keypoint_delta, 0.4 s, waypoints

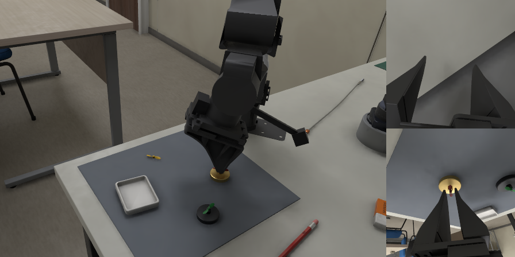R 76 379 459, -32 95 -1, -1 -1 -100, 14. L 526 298 164, 1 100 7, 96 1 -30, 75. Camera 406, 4 55 83, 100 -6 0

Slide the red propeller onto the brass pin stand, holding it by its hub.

R500499501501500506501500497 L500500500
